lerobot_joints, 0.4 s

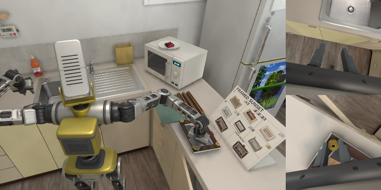R joints 76 43 104 99 -79 -88 -110, 30 -625 51, 0 0 -100, 54 84 0, 24. L joints 64 117 -39 133 99 -79 39, 306 423 285, 47 13 -87, 26 -96 0, 40. Torso joints 477. Base. Camera -698 -303 1007, 80 -1 -60, -2 -100 -1
{"right_j1.pos": 75.7, "right_j2.pos": 42.7, "right_j3.pos": 103.9, "right_j4.pos": 99.0, "right_j5.pos": -79.1, "right_j6.pos": -87.8, "right_j7.pos": -110.3, "right_grip.pos": 21, "left_j1.pos": 64.2, "left_j2.pos": 117.2, "left_j3.pos": -38.6, "left_j4.pos": 133.0, "left_j5.pos": 99.4, "left_j6.pos": -78.8, "left_j7.pos": 39.1, "left_grip.pos": 36, "t1.pos": 477.1, "forward.pos": 0.0, "left.pos": 0.0, "turn_left.pos": 0.0}

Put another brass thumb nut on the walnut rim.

{"right_j1.pos": 79.2, "right_j2.pos": 43.2, "right_j3.pos": 104.1, "right_j4.pos": 99.2, "right_j5.pos": -81.2, "right_j6.pos": -84.7, "right_j7.pos": -55.0, "right_grip.pos": 16, "left_j1.pos": 64.2, "left_j2.pos": 117.1, "left_j3.pos": -38.5, "left_j4.pos": 133.0, "left_j5.pos": 99.4, "left_j6.pos": -78.9, "left_j7.pos": 39.1, "left_grip.pos": 36, "t1.pos": 477.0, "forward.pos": -0.3, "left.pos": 0.0, "turn_left.pos": 0.0}
